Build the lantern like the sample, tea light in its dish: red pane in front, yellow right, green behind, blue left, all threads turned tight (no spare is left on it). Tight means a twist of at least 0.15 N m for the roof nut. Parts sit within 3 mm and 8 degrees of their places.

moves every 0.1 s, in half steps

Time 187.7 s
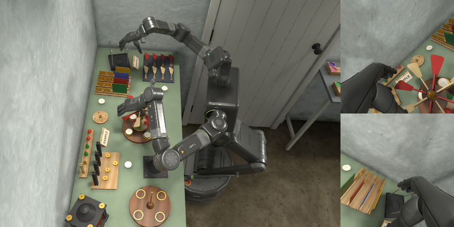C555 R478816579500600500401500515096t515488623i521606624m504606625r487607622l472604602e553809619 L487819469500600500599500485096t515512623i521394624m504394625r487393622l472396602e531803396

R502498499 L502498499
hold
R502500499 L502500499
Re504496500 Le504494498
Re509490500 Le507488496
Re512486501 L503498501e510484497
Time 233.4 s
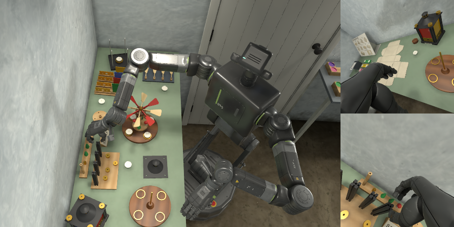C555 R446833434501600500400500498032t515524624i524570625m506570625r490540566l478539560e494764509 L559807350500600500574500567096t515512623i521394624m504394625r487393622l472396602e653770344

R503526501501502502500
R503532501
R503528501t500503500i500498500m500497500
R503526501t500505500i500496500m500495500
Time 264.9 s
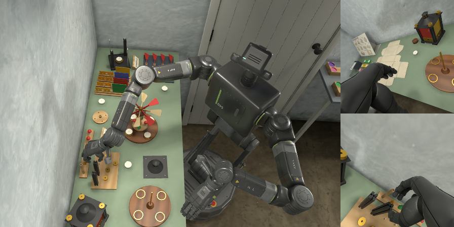C555 R447833407501600500400501499032t515523625i524570625m507571625r490540566l479539560e499762479 L559807350500600500574500567096t515512623i521394624m504394625r487393622l472396602e653770344

hold
R501500502
R501510502499500503500
R501520502
R501524502
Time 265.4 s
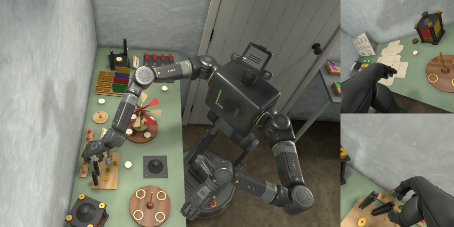C555 R447834407500600500400500499032t515523625i524570625m507571625r490540566l479539560e499763479 L559807350500600500574500567096t515512623i521394624m504394625r487393622l472396602e653770344

R501522502
R501520502
R503520501t500504500i500498500m500497500
R503520501t500506500i500495500m500495500
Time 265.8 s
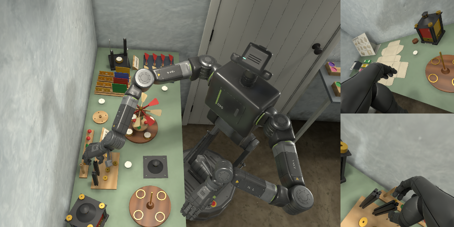C555 R447840407500600500400500499031t515524625i524570625m507570625r490540566l479539560e499766478 L559807350500600500574500567096t515512623i521394624m504394625r487393622l472396602e653770344

R501518502t500506500m500495500
Rt500506500i500495500m500494500
R502502504t500505500i500495500m500494500
Rt500505500i500495500m500494500
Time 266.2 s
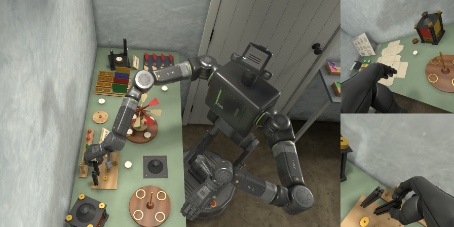C555 R447843407500600500400500499017t515531625i524563625m507563626r490540566l479539560e499768478 L559807350500600500574500567096t515512623i521394624m504394625r487393622l472396602e653770344

Ri500495500m500494500
Rt500504499i499499500m499498499
Rt501511496i499497498m499496497r500500498l500501498
Rt501518493i499494497m499494496r500500497l501500497
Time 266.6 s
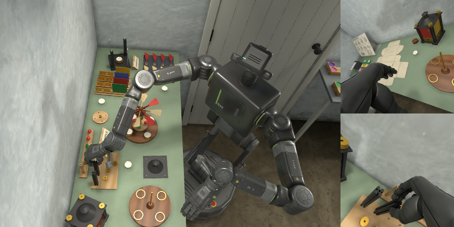C555 R447843407500600500400500499015t515532625i524562626m506561626r490540566l479539560e499768478 L559807350500600500574500567096t515512623i521394624m504394625r487393622l472396602e653770344

Rt501519493i499492497m500492496
Rt501517495r500500497l501500497
R501490502t501516495i498491498r500500497
R501480502l500500497
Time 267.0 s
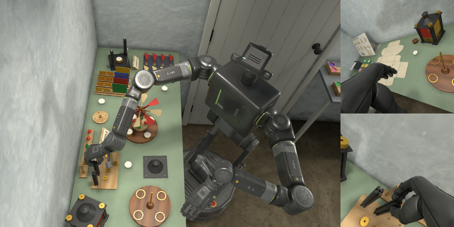C555 R447842407500600500400500499013t515534624i524562625m507561625r490540562l479539556e499768478 L559807350500600500574500567096t515512623i521394624m504394625r487393622l472396602e653770344

R501470502r500500497l500500498e501480502
R501468502
R502458504i499491497r500501497l500501498
R504446512
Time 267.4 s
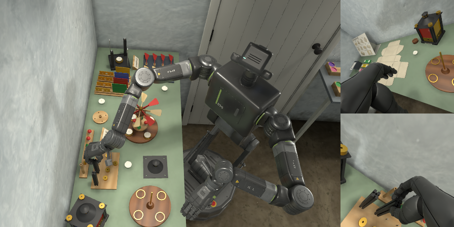C555 R447837407500600500400500499013t515534624i524562626m507561625r490540559l479540554e499764479 L559807350500600500574500567096t515512623i521394624m504394625r487393622l472396602e653770344

R505434533
R508436565500498500500r500501498l500501499
R511446593500496500500e481456601
R513458607500496500500e487462612
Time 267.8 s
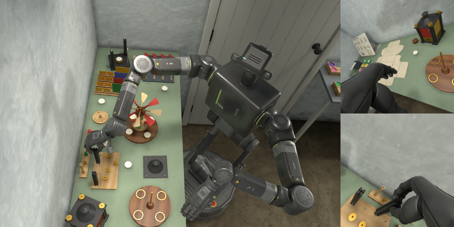C555 R448825418499600500400499498013t515534624i524561625m507561625r490541557l478541552e496755493 L559807350500600500574500567096t515512623i521394624m504394625r487393622l472396602e653770344

R514468614499496498500r499502499l500501499e494470617
R516474617501496497500
R514476618502496499500
R515478615502496499500
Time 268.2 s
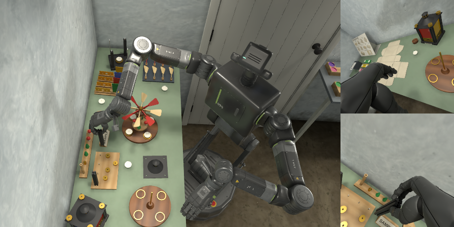C555 R451819441499600500400499495013t515534624i524561625m507561625r490543556l478542551e496751517 L559807350500600500574500567096t515512623i521394624m504394625r487393622l472396602e653770344

R515478615500496500500
R515478615500496500500
R517480614502496499500
R515478615502496499500
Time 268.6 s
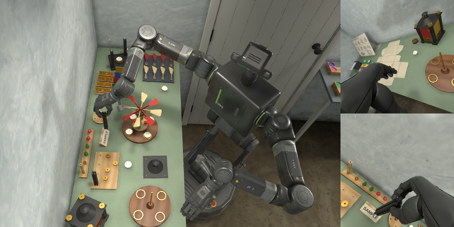C555 R453815465499600500400499492013t515534624i524561625m507561625r490543556l478542551e502755542 L559807350500600500574500567096t515512623i521394624m504394625r487393622l472396602e653770344

R517478614499496498500
R517476614499496498500
R516478613502496499500
R516478613502496499500
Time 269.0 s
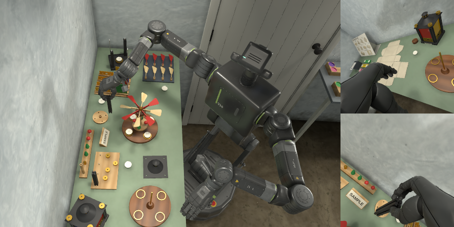C555 R456811488500600499401500489013t515534624i524561625m507561625r490543556l478542551e514765563 L559807350500600500574500567096t515512623i521394624m504394625r487393622l472396602e653770344

R516478613500496500500e578570571
R515478615500496500500e580578561
R516478613502494499500
R516478613
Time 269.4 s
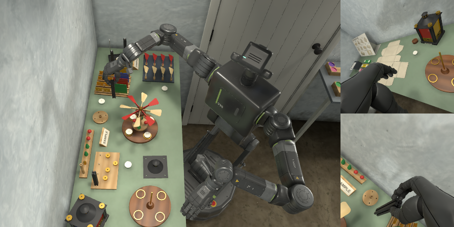C555 R459807511500600499401500486013t515534624i524561625m507561625r490543556l478542551e530779576 L559806350500600500574500567096t515512623i521394624m504394625r487393622l472396602e653770344

R516478613502496499500
R516478613500496500500
R516478613500496500500e555542515
R515478611502496499500e545538509
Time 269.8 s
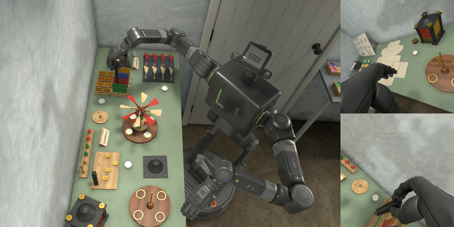C555 R462803535500600499401500483013t515534624i524561625m507561625r490543556l478542551e543789581 L559806350500600500574500567096t515512623i521394624m504394625r487393622l472396602e653770344

R513478612502496499500
R513476612502496499500
R514478614502496499500
R516478613503496501500e520508504
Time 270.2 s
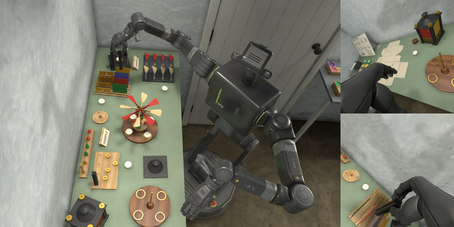C555 R465799558501600499402501481013t515534624i524561625m507561625r490543556l478542551e550793582 L559806350500600500574500567096t515512623i521394624m504394625r487393622l472396602e653770344

R515478611501496502500e513506503
R515478611500496500500e506496504
R515480611502496499500e500488504
R513482612502494499500
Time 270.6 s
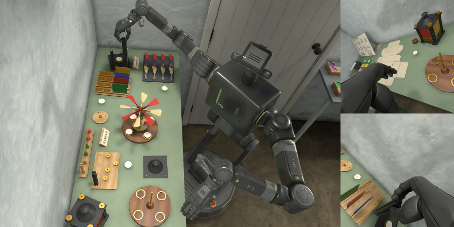C555 R468795581500600499403500478013t515534624i524561625m507561625r490543556l478542551e552793583 L559806350500600500574500567096t515512623i521394624m504394625r487393622l472396602e653770344

R512494606
R513504598502496499500
R511516575
R507526546
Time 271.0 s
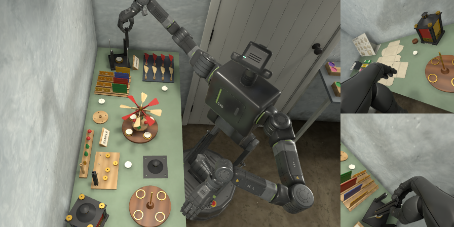C555 R470796601501600499403500475013t515534624i524561625m507561625r490543556l478542551e551789584 L559806351500600500574500567096t515512623i521394624m504394625r487393622l472396602e653770344

R503524519
R500514504
hold
hold
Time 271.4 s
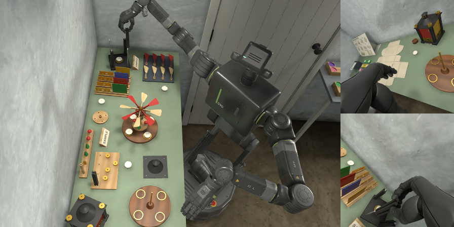C555 R470800604501600500403501475013t515534624i524561625m507561625r490543556l478542551e552790584 L559806350500600500574500567096t515512623i521394624m504394625r487393622l472396602e653770344

hold
hold
R500496496
R499496494
R500496491
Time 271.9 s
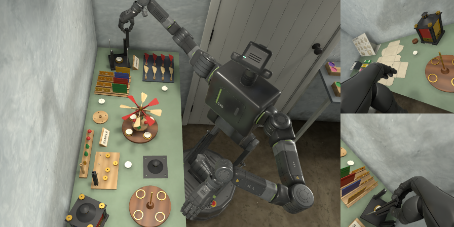C555 R470800604501600500403501475013t515534624i524561625m507561625r490543556l478542551e552790584 L559806350500600500574500567096t515512623i521394624m504394625r487393622l472396602e653770344

hold
hold
hold
R501500497499496503500
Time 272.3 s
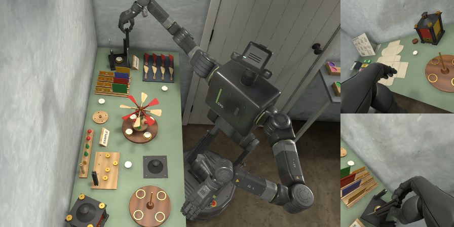C555 R470800603501600500403501475013t515534624i524561625m507561625r490543556l478542551e552790584 L559806350500600500574500567096t515512623i521394624m504394625r487393622l472396602e653770344

R501502497497494504500
R503502496496494504500
R503502496497494504500
hold
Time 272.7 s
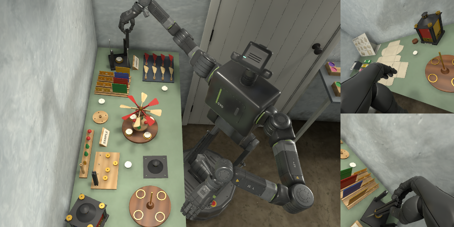C555 R471801603498600498404497471013t515534624i524561625m507561625r490543556l478542551e553791584 L559806350500600500574500567096t515512623i521394624m504394625r487393622l472396602e653770344

hold
hold
R501498497498500501500
R501504497497500499500
R501508497
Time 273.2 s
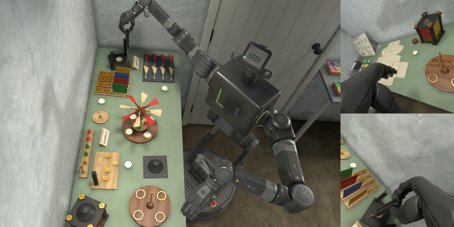C555 R471802603498600496405497470013t515534624i524561625m507561625r490543556l478542551e553791584 L559806350500600500574500567096t515512623i521394624m504394625r487393622l472396602e653770344

R499510498
R499508498t502516495i498490496m499492497
R500508496
R500506496
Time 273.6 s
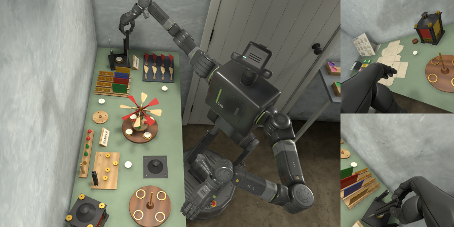C555 R471804603498600496405497470013t515533624i524561625m506561625r490543556l478542551e553792583 L559806350500600500574500567096t515512623i521394624m504394625r487393622l472396602e653770344

hold
hold
hold
R500510496
R500524496502498499500e500514496
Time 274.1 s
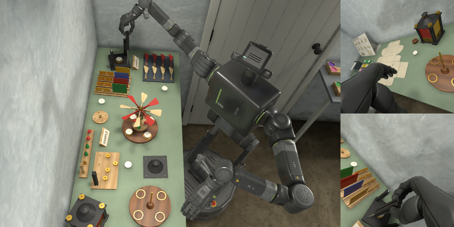C555 R471806603498600496405497470013t515533624i523561625m506560625r490543556l478542551e554793583 L559806350500600500574500567096t515512623i521394624m504394625r487393622l472396602e653770344

R500534496
R499536498
R499548498
R500558496
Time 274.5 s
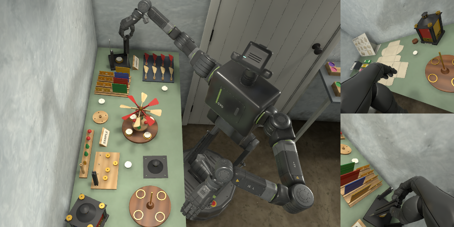C555 R470814603499600497405498469013t515533624i523561625m506560625r490543556l478542551e555797582 L559806350500600500574500567096t515512623i521394624m504394625r487393622l472396602e653770344

R501568497
R501568497
R501570497
R500568496e504532485
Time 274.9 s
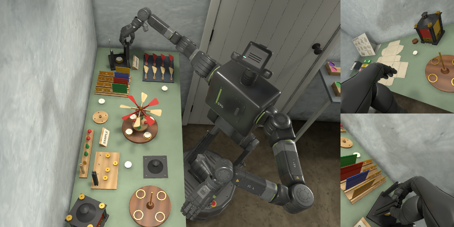C555 R471828603499600497405498469013t515533624i523561625m506560625r490543556l478542551e558802581 L559806350500600500574500567096t515512623i521394624m504394625r487393622l472396602e653770344

R501562497
R498548496
R501532497
R501516497t500512496i499493498m500495498
